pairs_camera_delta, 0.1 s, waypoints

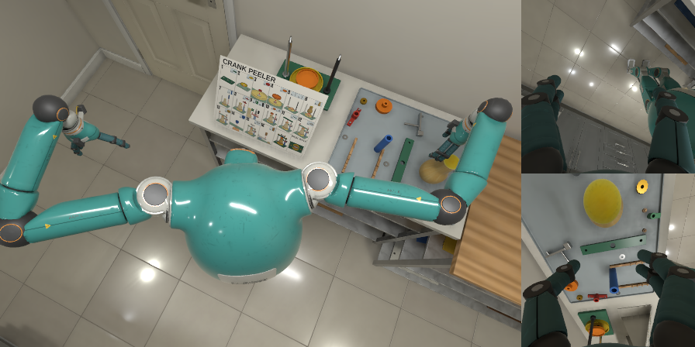R 627 -98 993, -1 29 96, -54 80 -25, 82, tips 0 -50 146, 12 49 146, -12 49 146. L -511 -85 921, 0 30 95, 100 -9 3, 126, tips 0 75 145, 12 -74 147, -12 -74 147. Base. Camera 1131, 0 -30 -95

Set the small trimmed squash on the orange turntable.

R: position x=+21 y=+19 z=+2 rotation rx=+0.2 ry=-0.8 rz=-4.0 grip=-1 thumb thumb_x=+0 thumb_y=+0 thumb_z=+0 index index_x=+0 index_y=+0 index_z=+0 middle middle_x=+0 middle_y=+0 middle_z=+0 | L: position x=+0 y=+0 z=+0 rotation rx=+0.1 ry=+0.0 rz=+0.0 | base forward=+0 left=+0 turn_left=+0.0
